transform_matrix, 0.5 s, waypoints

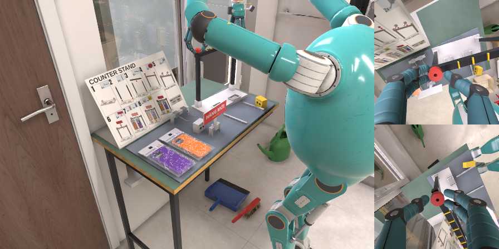R 526 -165 311, 0 0 -100, -87 50 0, 28, tips 0 -23 145, 12 22 147, -12 22 146. L 552 85 310, 1 -1 -100, -44 -90 1, 29, tips 0 24 145, 12 -22 146, -12 -22 146. Base. Camera -206 1001 713, 56 -61 -55, -75 -66 -3
right matrix: -0.501 -0.866 0.000 0.526 -0.866 0.501 0.000 -0.165 0.000 0.000 -1.000 0.311; gripper: 0.028; thumb: 0.000 -0.023 0.145; index: 0.012 0.022 0.147; middle: -0.012 0.022 0.146
left matrix: 0.897 -0.443 0.008 0.552 -0.442 -0.897 -0.010 0.085 0.011 0.005 -1.000 0.310; gripper: 0.029; thumb: 0.000 0.024 0.145; index: 0.012 -0.022 0.146; middle: -0.012 -0.022 0.146
base: 0.000 0.000 0.000

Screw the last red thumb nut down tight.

right matrix: 0.391 -0.920 -0.001 0.526 -0.920 -0.391 0.001 -0.163 -0.001 0.001 -1.000 0.311; middle: -0.012 0.021 0.146
left matrix: 0.824 0.566 0.010 0.554 0.566 -0.825 -0.003 0.086 0.007 0.008 -1.000 0.310
